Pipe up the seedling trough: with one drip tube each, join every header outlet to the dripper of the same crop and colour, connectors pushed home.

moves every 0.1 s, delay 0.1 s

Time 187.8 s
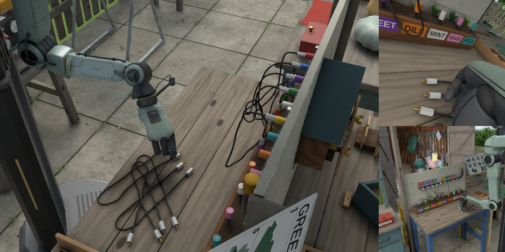C544 R490739475513599503533498406023t522527628i523586630m508553589r487549579e387676527

R503517492t500503500i500495500
R501514496i500495500
R500510499t500502500i500495500
R499506500t500502500i501495500
R499506500t500503500i501495500
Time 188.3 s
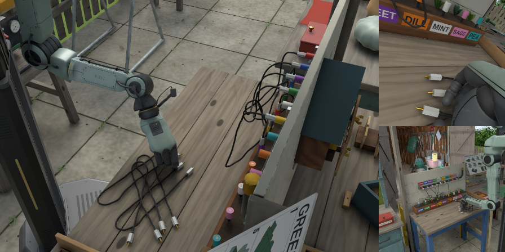C544 R491745472514599503534498406015t523531628i523578630m508553589r487549579e389676527

Rt499504500i500495500
Rt499504500i500495500
Rt499504500i501495500
Rt499503500i501495500
Rt499503500i500495500
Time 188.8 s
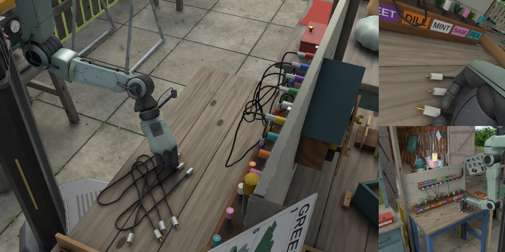C544 R491747472514599504534499406005t523537628i524570630m508553589r487549579e389676527

R499500501t499503500i500495500
Rt499503500i500495500
Rt500504500
Rt500501499i500499499
Rt502511495i502490494m500500498r500500498
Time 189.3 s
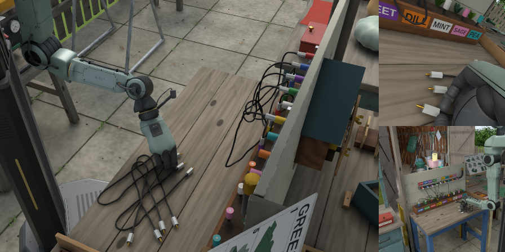C544 R491747472514599503534498406000t522541629i525564631m508553589r487549579e389676527

Rt503519490i504483489m500500496r500500496
Rt503522488i504480487
R500498500m500500496r500500497
R500495500t502517492i503485491m500500496r500500497
R500490500t502513494i502488493m500500496r500500497
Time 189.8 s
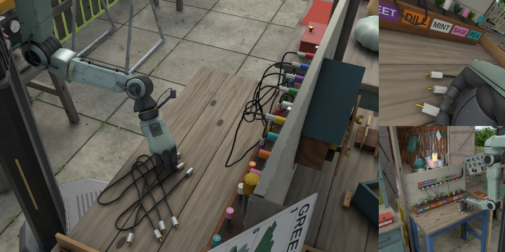C544 R491746472514599503534498406000t522544628i526562630m508553584r487549575e389676527

R500486500m500500496r500500497
R500489500t502514493i502487492m500500496r500501497
hold
Rm500500497r500501497
hold
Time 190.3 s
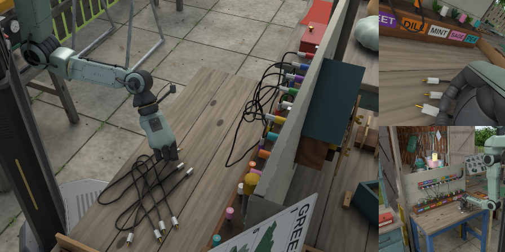C544 R491742472514599503534498406000t522544628i526562630m508553578r487550570e388676527

Rm500501498r500501498
R503500505
R507499512500499500500
R512499520500498501500
R517499526500497500500
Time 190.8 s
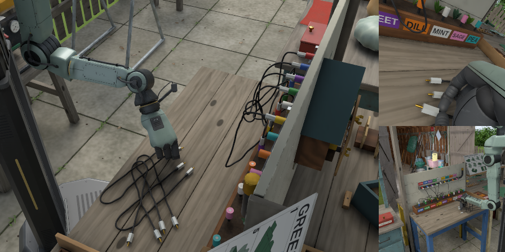C544 R493741476514599503535498406000t522544628i526562630m508554576r487551568e389676526

R520499531500497500500i502486491r499501499
R521498534500497500500t503518491i503483489
R521496536501496500500t503521489i503481487
R521496536501496500500t504523486i505479484
R522495535501496500500t505526483i506476481
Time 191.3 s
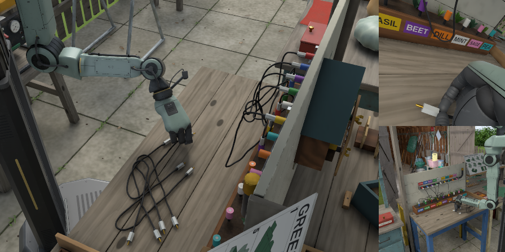C544 R504740494513599503540497409000t522544629i525562631m508554576r486552567e395677523

R522495535501497500500t504524485i505477483
R522491534501497500500t504522487i505480485m500500501r501500501
R522487532501496500500t503519489i504482488m500500502r501499502
R519485527t503517491i503484490m500500503r500499503
R515485519501498500500t503514493i503487492m500499503
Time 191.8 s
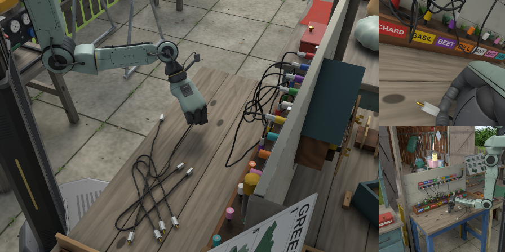C544 R516735513513599504546497411000t521545629i525562631m508554577r487551569e407677523

R509489511500498500500t502511494i502489493m500499503r500499502
Rt502508496i502492495r500499502
Rt502506498i501494497m500500502
R500500499501500500500t501505498i499495497m500500502r500499502
Ri499495497m500500503r500499502
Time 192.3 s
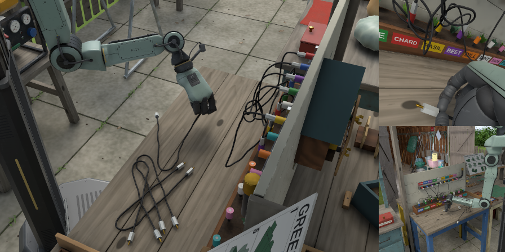C544 R519732517513599504548497412000t521544629i526562632m508553581r486550572e409676524

Ri501494496r500500502
R500499500
R500493500t502507497i501493496
R501486499i501492495m500500499r500500499
R502481497500501499500t503508496i502492495
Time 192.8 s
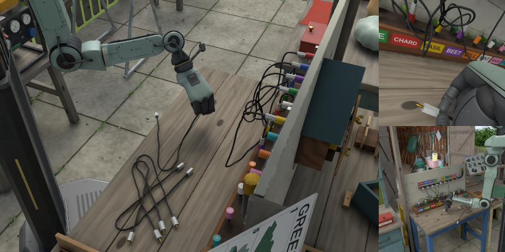C544 R519730517513599505548498412000t521544629i525562632m508553583r486550574e409676524

R503479495500503498500t503509496i502491494m500500498
R505478491500505498500r500500499
R507475487500506497500t502509496m500500498
R508472483501508495500r500501499
R508471480501510495500t502510495i502490494r500501499
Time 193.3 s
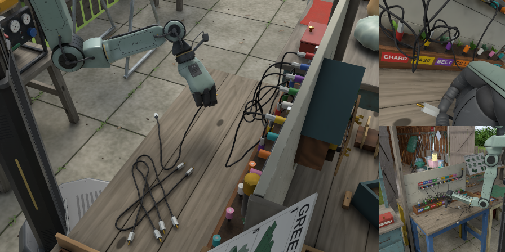C544 R522717512518598504540496408000t521544629i525562631m508553581r486549572e412676524

R509470479501511494500i502490493
R509470478501511494500t503511495i502489493m500500499r500500499
R509470478501512494500t503512494r500500499
R510469478501513494500i500488492m500501498r500500498
R510470478501514494500t502512494
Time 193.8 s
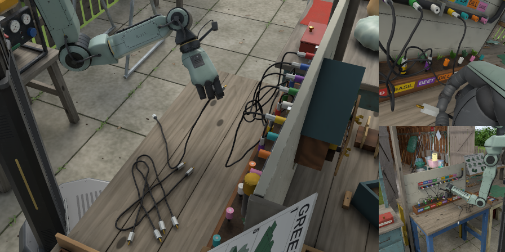C544 R528700500530595502519496402000t521544629i528562631m508553580r486550571e420675523

R510471476501514495500t502513493i500487491
R512473475501514496500i502487491m500500499r500501499
R514476474502515496500t503514493i502486491
R516479473502515498500t503515492i502486490m500500498r500501499
R518482471503516500500
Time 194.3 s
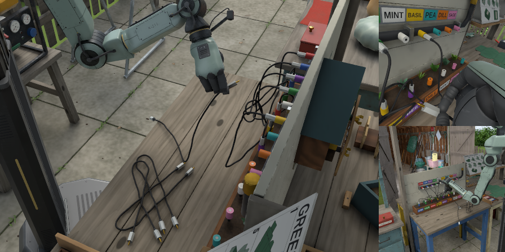C544 R535685485538592495491499400000t520545629i525562631m508554578r486551569e436670521

R520485470503516501500
R520487471503516502500t504516491i503484489r500500499
R519491475503514504500t504517491
R518495479504512505500i503483488
R517497483503510505500t505518490m500500501r500500501
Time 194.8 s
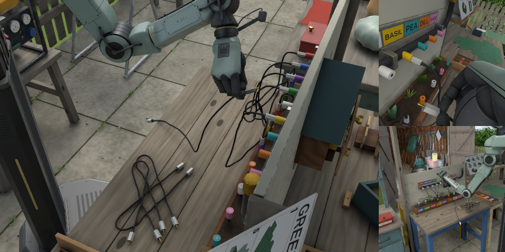C544 R545678470532594491462504407000t520545629i525562632m508554576r486552568e459658515

R515497485503508506500i504482487m500500502r500499502
R513498489502506506500t505519489
R512499492501505505500i504481486m500500502
R509500494501503505500t505520489r500500501
R507499495501502504500t505520488i505480485
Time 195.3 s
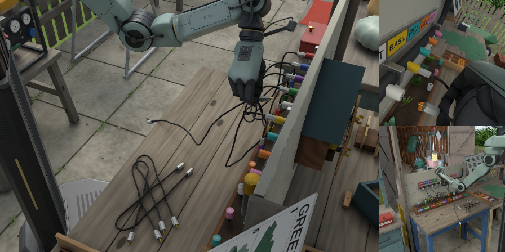C544 R553678463520598491450503414000t520545629i525562631m508553579r486551570e472646510

R506499496501501503500t505521488
R506499497501500503500t505520488m500500498r500500499
Rt504516491i503484489m500501497r500501497
R501499500t504514492i503485490
hold
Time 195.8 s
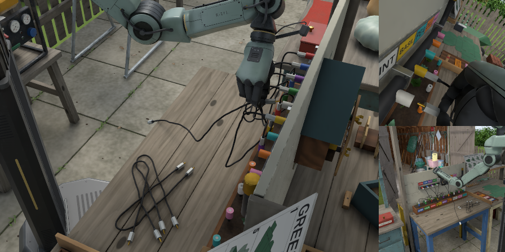C544 R555677462515599493449501414000t520545629i526562632m508554577r486551568e476642509

hold
hold
hold
R502503497500499501500
R502505495501499502500
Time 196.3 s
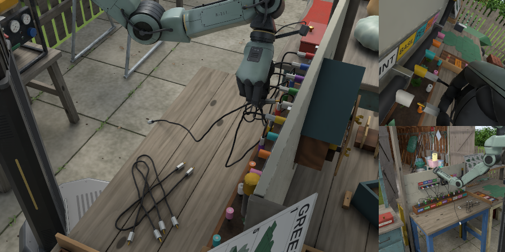C544 R555677462515599493449501414000t520544629i526562632m508554576r486552567e477642509

R501504497501499502500
R501501499
hold
hold
hold
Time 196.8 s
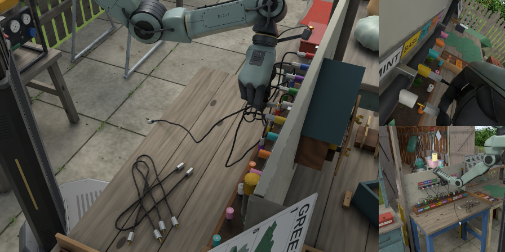C544 R556679460513599494450501413000t520544629i526562632m508554576r486552567e477641508

hold
hold
R501499500
R502499499
R503499499
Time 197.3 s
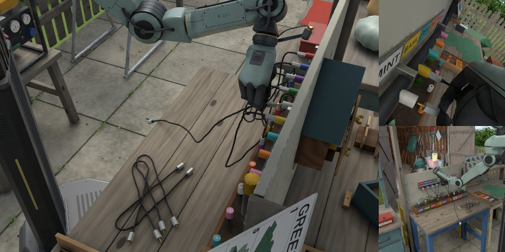C544 R556679460513599494450501413000t520544629i526562632m508554576r486552567e478640508

R504500499
R504499499
R503497499
R503496500t504518490i503483487
R504495501t505520488i504480485
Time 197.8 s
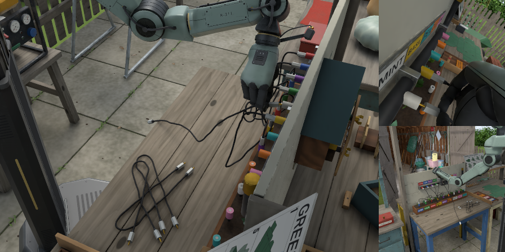C544 R557678460513599494450501413000t520545629i526562632m508554576r486552567e479639508

R505494501t506523486i505478483
R505494501t506526484i505476480
R506494500t507528481i507474477
R507495499t507529480i507472476
R508496497
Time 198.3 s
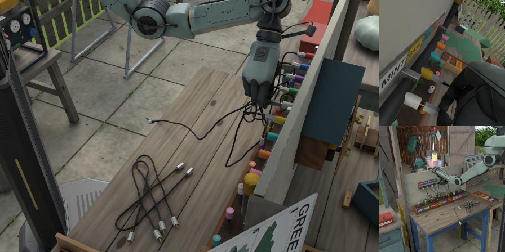C544 R558676461512599494450501413000t520545629i525563632m508554576r486552567e480637508

R508497497
R510497496
R512497495
R512496494
R512497495
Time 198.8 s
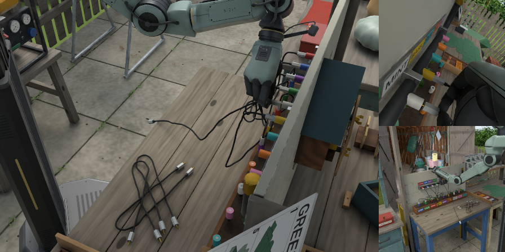C544 R559676460512599494450501413000t519545629i525563632m508554576r486552567e482635508

hold
R509498496
Rt508529479
hold
hold
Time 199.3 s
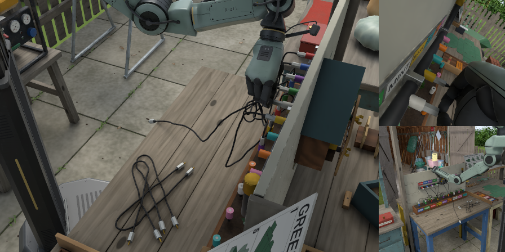C544 R560675460512599494450501414000t519546629i525563632m508554576r486552567e482634507

hold
hold
hold
hold
hold
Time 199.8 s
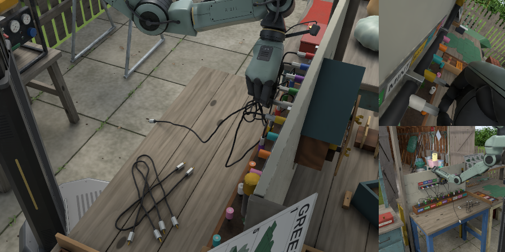C544 R560675460512599494450501414000t519546629i525563632m508554576r486552567e482634507

hold
R505499498t507527481i506474478m500499500r500500501
R502499501500500500500t505513490i503489488m500500502r500498505
R500500502500500501500t503495498i499510497m500500507r500499506
R499498502t503485500i498519499m500498510r500497509
R498492501499500496500t503483501i497520500m499499508r500498508
